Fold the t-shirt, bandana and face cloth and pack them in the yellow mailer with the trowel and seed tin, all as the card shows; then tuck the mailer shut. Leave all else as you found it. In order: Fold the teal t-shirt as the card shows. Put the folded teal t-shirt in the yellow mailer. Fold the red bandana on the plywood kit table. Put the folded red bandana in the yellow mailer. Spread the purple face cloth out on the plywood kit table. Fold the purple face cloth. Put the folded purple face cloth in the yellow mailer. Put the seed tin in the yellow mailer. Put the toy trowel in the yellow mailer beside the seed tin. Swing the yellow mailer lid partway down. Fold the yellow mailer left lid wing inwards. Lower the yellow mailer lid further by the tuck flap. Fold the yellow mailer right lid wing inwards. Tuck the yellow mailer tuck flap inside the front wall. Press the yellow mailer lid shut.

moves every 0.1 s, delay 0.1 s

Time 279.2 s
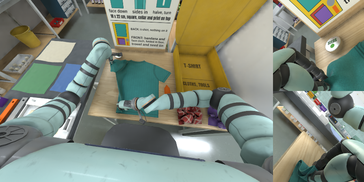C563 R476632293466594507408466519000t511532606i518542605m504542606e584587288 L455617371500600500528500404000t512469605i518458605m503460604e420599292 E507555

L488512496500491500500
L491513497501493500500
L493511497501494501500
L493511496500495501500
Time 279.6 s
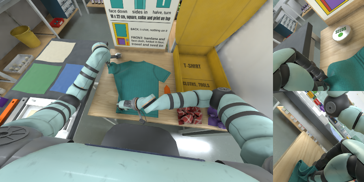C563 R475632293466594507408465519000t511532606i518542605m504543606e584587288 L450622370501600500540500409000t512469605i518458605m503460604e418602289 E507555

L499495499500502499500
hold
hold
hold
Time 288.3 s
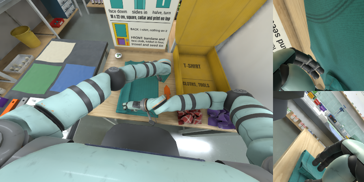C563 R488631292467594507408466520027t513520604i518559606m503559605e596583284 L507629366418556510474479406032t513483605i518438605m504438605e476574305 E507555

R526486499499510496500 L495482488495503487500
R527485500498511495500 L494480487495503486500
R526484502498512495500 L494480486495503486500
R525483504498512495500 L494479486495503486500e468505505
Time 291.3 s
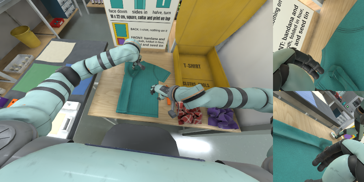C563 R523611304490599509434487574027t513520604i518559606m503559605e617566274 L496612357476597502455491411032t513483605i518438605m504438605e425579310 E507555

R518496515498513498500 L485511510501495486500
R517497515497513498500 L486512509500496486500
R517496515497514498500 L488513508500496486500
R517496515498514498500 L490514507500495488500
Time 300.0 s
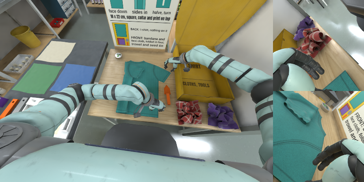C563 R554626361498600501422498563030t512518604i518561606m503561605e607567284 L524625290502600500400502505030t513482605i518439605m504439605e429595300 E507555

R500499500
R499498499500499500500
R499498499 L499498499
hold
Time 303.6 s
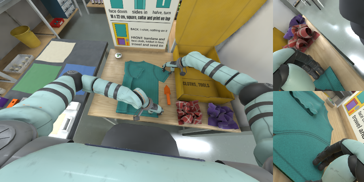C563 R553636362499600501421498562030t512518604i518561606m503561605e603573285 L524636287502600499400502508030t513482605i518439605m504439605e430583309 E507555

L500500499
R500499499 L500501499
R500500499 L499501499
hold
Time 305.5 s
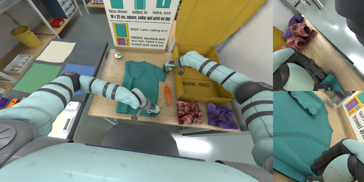C563 R552637364499600502421498562008t512526605i518546606m503548605e601574287 L522637288502600499400502508008t513472604i518452606m504450605e427583308 E507555

R498501501t500507500i500495499m500495500 L497501500t501495500i500507498m500505500
R498501500t501502499m500494499 L497501500t500494500i500507498m500505500
Rt501507498i499497499m500498499 Lt500495500i499502500m500506500
Rt501512497i499494498m501496498 L498502500t500499499i499502499m500507499
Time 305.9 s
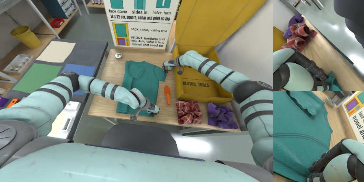C563 R551636365499600501421498562001t512529606i519541605m503543606e600574288 L521637288502600499400502508000t512468605i518456606m504455606e426583309 E507555

Rt502517496i498492497m501496498 Lt501493498i499506498m500504498
R500500499t502517495 Lt502487496i499508497m500504497
Lt502483495i499510496m501505497
Ri500491496
hold
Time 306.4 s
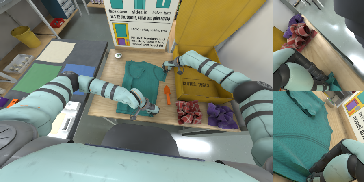C563 R551636365499600502421498561000t511529606i517541605m504542606e600574288 L521637288502600499400502508000t512468606i518457606m503457606e426583308 E507555

hold
Rm500494497
hold
R499496499 L499500500
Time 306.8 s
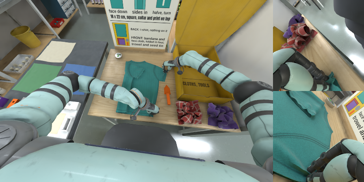C563 R551636365499600502421498561000t512530606i520540605m503543606e600574287 L521637288502600499400502508000t512468606i518458605m504457606e426583308 E507555

R499490499500499501500 L499498500501501499500
R498485500 L498496499501501498500
R496481500501499501500 L498493498500500497500
R493478499501498501500 L497492499500500497500
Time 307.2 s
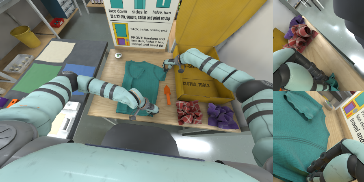C563 R550633365498600501421497561000t512530606i520540605m503542606e601572287 L520636288503600500400503509000t512468606i518458605m504457606e425583308 E507555

R491477499 L496491500500500497500
R487476500501499501500 L495491500500500497500
R483476501501498502500 L495491499499501497500
R480478501501498502500 L494492499499501496500
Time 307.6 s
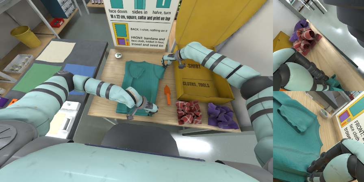C563 R546623365496600503419495559000t512530606i520540605m503542606e602568288 L519633288508600500401508509000t512468606i518458605m504457606e422582308 E507555

R477479502501498501500 L493492500500500496500
R474482502501498501500 L491493500500500496500
R473485502501498502500 L491494500500500496500
R473489502 L492495500500500497500
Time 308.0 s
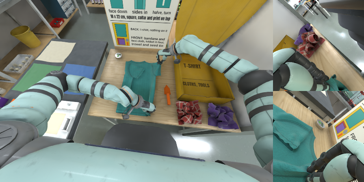C563 R535614366493600504418492556000t512530606i520540605m503542606e598565292 L516629288515599499402515509000t512468606i518458605m504457606e416580306 E507555

R474491502501499501500 L493496500499500497500
R477494501501498501500 L493497500499501497500
R479496501501498501500 L493498500500501498500
R482498501501499501500 L495498499500500498500
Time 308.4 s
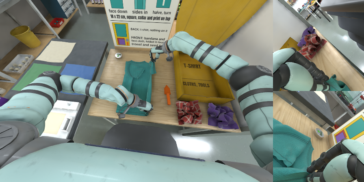C563 R525611368492600505417491554000t512530606i520540605m503542606e592564296 L513628289519598498402519510000t512468606i518458605m504457606e411579305 E507555

R486498500 L496499499
R492498499 L498499499
hold
hold
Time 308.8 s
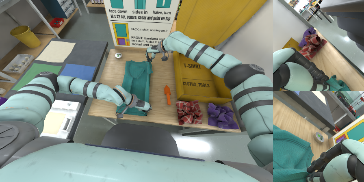C563 R519611368491599505416490553000t512530606i520540605m503542606e588564298 L511628289521598498403521510000t512468606i518458605m504457606e409579304 E507555

hold
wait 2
R501498499
hold
L501499499
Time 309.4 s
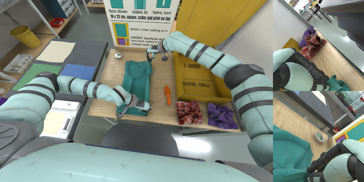C563 R519611368491599506416489553000t512530606i520540605m503542606e588564298 L511628289521598498403521510000t512468606i518458605m504457606e409579304 E507555

hold
hold
hold
hold
R493499499500499501500 L496499499500500499500
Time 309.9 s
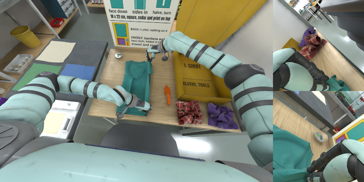C563 R519611368491599506416489553000t512530606i520540605m503542606e588564298 L512628289521598498403521510000t512468606i518458605m504457606e409579304 E507555

R486500500e488499505 L493499499500500498500
R482501501501499500500 L492499500500500498500
R481503501501499500500 L493500500500500498500
R480505501501499501500 L493501500500500498500
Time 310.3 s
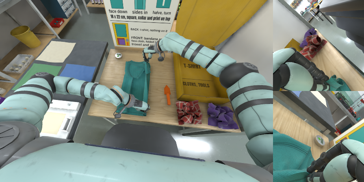C563 R513612369490599506415489552000t512530606i520539605m503542606e585564299 L509628289523597498403523510000t512468606i518458605m504457606e406578302 E507555

R479507501501499502500 L494501500500501497500
R479510501501499502500 L494502500500501497500
R480512501501498501500 L493503500499500497500
R482514501501498501500 L494503499499500497500
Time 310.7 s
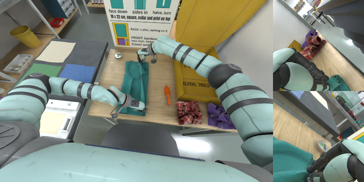C563 R505616370488599506415486551000t512530606i520539605m503542606e576567301 L507629289527596498404527511000t512468606i518458605m504457606e402577301 E507555

R485516501501499501500 L495504499500500497500
R488517500501499501500 L496504499500500497500
R491516499501499501500 L497504499500500497500
R494514499501499501500 L499504499500500497500
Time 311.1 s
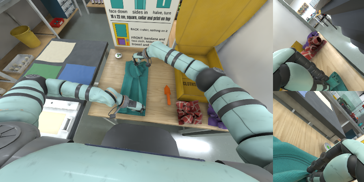C563 R498624371486599507414485548000t512530606i520539605m503542606e568572301 L504631290532595497406532511000t512468606i518458605m504457606e399576299 E507555

R497513499501499501500 L500503499499501498500
R499511499501499501500 L500502499499501498500
R499508499501499501500 L500502499
R500503498
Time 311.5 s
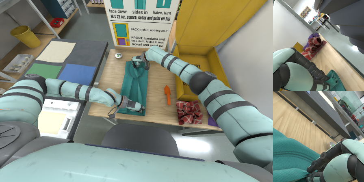C563 R495631372485598508413483546000t512530606i520539605m503542606e562576299 L504634290535593495407536511000t512468606i518458605m504457606e399576299 E507555

hold
hold
hold
hold
Ri497493497 L502498498501500503500i499508497m500505497
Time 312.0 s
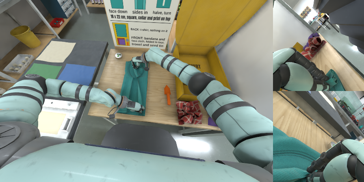C563 R495632371484598508413482546000t512530606i520539605m503542606e562577299 L504634290535593495407536511000t512468606i518458605m504457606e399576299 E507555

R501498499t501509497i497498499m501500499 L502498498501500506500t501491497i499503499m499500498
Rt501499499i499507501m501509500 L503497499501499509500t501503498i499492500m499491499
R502497498500501500500t501491499i499516501m500514500 L504497499502499512500t501511499i500486501m500486500
Rt501489499i500517500m500513499 L504497498502499514500t501513499i500484500m500486500
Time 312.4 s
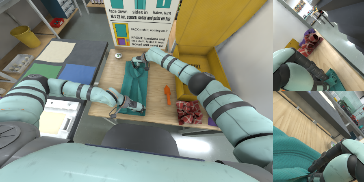C563 R495632372484598508413482546002t512531605i519544605m504547606e562576299 L504633290525597497404525511003t512469605i518455606m503453605e401577299 E507555

R502497498500501500500i499513500m500509500 L504498498502499515500i500488499
R502497498t500496500i499505500m500504500 L505498498502499515500t500505500i499495499
R502497498500501500500 L505498498502499515500t500501500m500499500
L504499498501499514500
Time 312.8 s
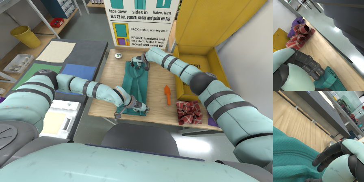C563 R496631371485598508414483548025t513521604i518558606m503558605e563576299 L505633289503600500401503510026t513480604i518441605m503441605e409577305 E507555

R501497498 L504500499501499513500
R501497498501501500500 L503500499501500510500
L502500499501500508500
hold
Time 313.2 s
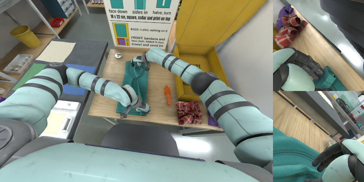C563 R496631371485598509414482549025t513521604i518558606m503558605e564576299 L506634289485599502401485509026t513480604i517441605m503441605e419573311 E507555

hold
R500498498
hold
R501497498
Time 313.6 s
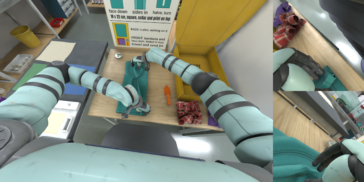C563 R496631371485598509414482549025t513521604i518558606m503558605e565576299 L506634289483599502402483508026t513480604i517441605m503441605e422573312 E507555

R502492497500501500500 L499499499
R504486495500502500500 L498499499
R506481493500503500500 L496499499
R507478492500504500500e521486503 L495499499
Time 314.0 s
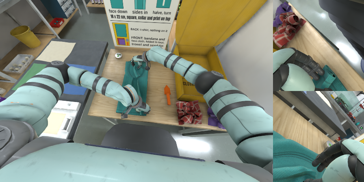C563 R497627370485598509416483551025t513521604i518558606m503558605e568575299 L505634289483599502402483508026t513480604i517441605m503441605e421573312 E507555

R509478491500505500500 L494499500
R511481488499506500500 L494500500
R514483486499507500500 L493500500
R517485485499507499500 L492499500
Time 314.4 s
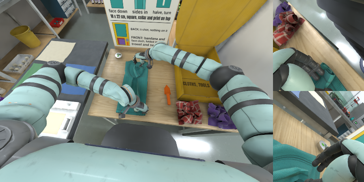C563 R501619367486598510419483557025t513521604i518558606m503558605e578569300 L503634290483599502402483509026t513480604i517441605m503441605e418572311 E507555

R519486484498508499500 L492498500
R521486483498508499500 L492499500
R524488482498508498500 L491499501
R526489482498508498500 L491498501
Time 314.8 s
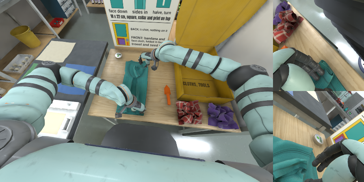C563 R511613359489599510428485568025t513521604i518558606m503558605e590565297 L498634290483599502402483509026t513480604i517441605m503441605e415571310 E507555

R527490481498508499500 L492498501
R527492481498508499500 L492499500
R527494482498507499500 L493499500
R526495482498507499500 L493498500
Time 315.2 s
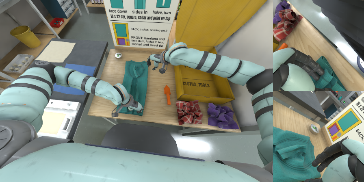C563 R523609351492599509437488576025t513521604i518558606m503558605e602562291 L495634291483599502402483508026t513480604i517441605m503441605e410570309 E507555

R524496483499506499500 L493498500
R522497485499505498500 L495498500
R519498488499504499500 L496499500
R514498491499503499500 L496499500
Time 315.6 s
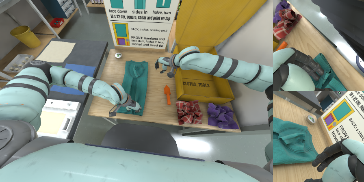C563 R534608344495600508444490582025t513521604i518558606m503558605e611560284 L492633292483599502402483509026t513480604i517441605m503441605e408568308 E507555

R508499494
hold
hold
R499498500
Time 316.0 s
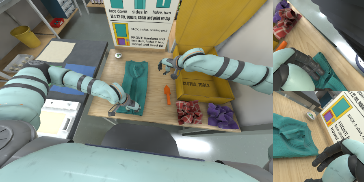C563 R537608342495600507445491583025t513521604i518558606m503558605e614559281 L491634292483599502402483508026t513480604i517441605m503441605e407568308 E507555

Lt500501500i501499500m500498500
L504499499t500503500i500497500m500496500
L509499498
L510499498500499500500i500498500
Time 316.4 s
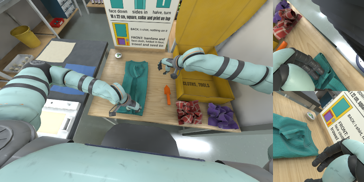C563 R536608343495600507445491583025t513521604i518558606m503558605e614558281 L493634292483599502402483509030t513481604i518439605m503439605e408568308 E507555

L508498499500498500500
L505495501500496499500m500501500
L503492502500495498500m500501500
L502489504500495498500
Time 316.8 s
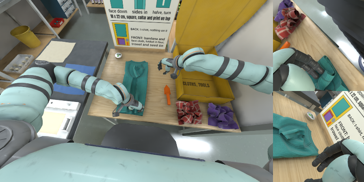C563 R536608343495600507445491583025t513521604i518558606m503558605e614558281 L496633292484599501401484504032t513483604i518438605m503438605e410569309 E507555

L502486506500494498500
L502483508500493497500
L501481510500493497500
L501483511500492497500
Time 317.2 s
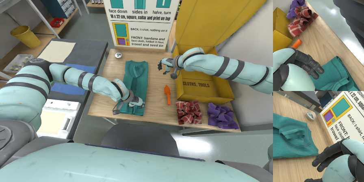C563 R536608343495600507445491583025t513521604i518558606m503558605e614558281 L497626295488599499401488495032t513483604i518438605m503438605e409567309 E507555

L502487512501491497500
L502491513501490498500
L502494513501489499500
L502496513501488500500
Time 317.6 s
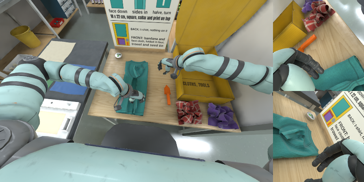C563 R536608343495600507445491583025t513521604i518558606m503558605e614558281 L498622301491600498402491480032t513483604i518438605m503438605e407564309 E507555

L503496514502487500500
L503496516502486500500
L502497517502486500500
L503497518502486500500
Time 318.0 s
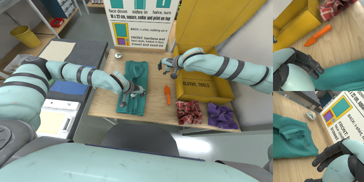C563 R536608343495600507445491583025t513521604i518558606m503558605e614558281 L499620307491600499408491463032t513483604i518438605m503438605e409565310 E507555

L503497518502486500500
L503496519502486500500
L503496520502485500500
L503497521502485500500
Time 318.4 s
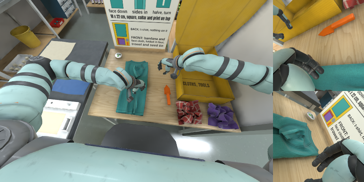C563 R536608343495600507445491583025t513521604i518558606m503558605e614558281 L501619317492600499420493441032t513483604i518438605m503438605e411566311 E507555

L503497521502485500500
L503497521502485500500
L503498521502485500500
L503498522502485500500
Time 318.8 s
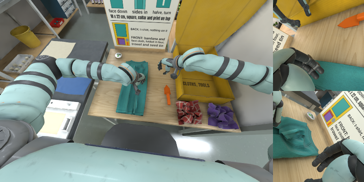C563 R536608343495600507445491583025t513521604i518558606m503558605e614558281 L502619327492600499436494424032t513483604i518438605m503438605e416566313 E507555

L503497521502485500500
L502497521502485500500
L502498520502486500500
L502498520502486500500
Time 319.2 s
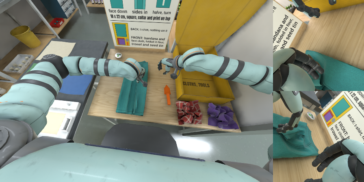C563 R536608343495600507445491583025t513521604i518558606m503558605e614558281 L504618337492600500455496411032t513483604i518438605m503438605e421567314 E507555

L502498519502486500500
L503498518502486500500
L502498518502486500500
L502498516502488500500
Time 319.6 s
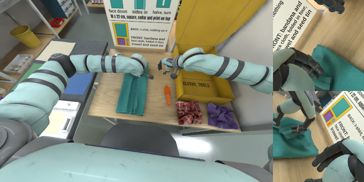C563 R536608343495600507445491583025t513521604i518558606m503558605e614558281 L505618345492600500473498404032t513483604i518438605m503438605e427567316 E507555

L502499515502489501500
L501501515502490502500
L501503514503491502500
L501506512503493502500
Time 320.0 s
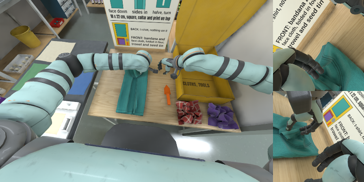C563 R536608343495600507445491583025t513521604i518558606m503558605e614558281 L506619354490599501492500400032t513483604i518438605m503438605e434567316 E507555

L500509511502494502500
L500511511502494502500
L500511510502494501500
L500511509502495501500
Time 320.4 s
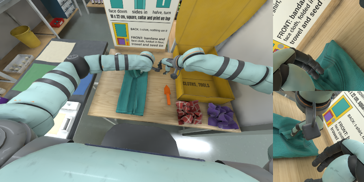C563 R536608342495600507445491583025t513521604i518558606m503558605e614558281 L506624359486599503502503400032t513483604i518438605m503438605e439569316 E507555

L500511508502495502500
L500509507502495502500
L500508507502496501500
L500507506501497500500
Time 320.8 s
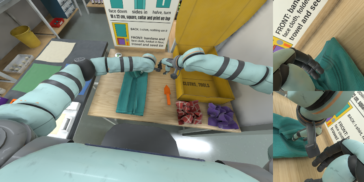C563 R536608342495600507445491583025t513521604i518558606m503558605e614558281 L506629363483599504510506401032t513483604i518438605m503438605e445572315 E507555

L500506505501497501500
L499503502
L499500500
hold
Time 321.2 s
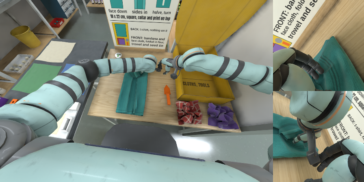C563 R536608342495600507445491583025t513521604i518558606m503558605e614558281 L506632365482598504513507401032t513483604i518438605m503438605e448573314 E507555

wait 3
L499498499
hold
hold
L496499499
L493501500e497498501
L491501500
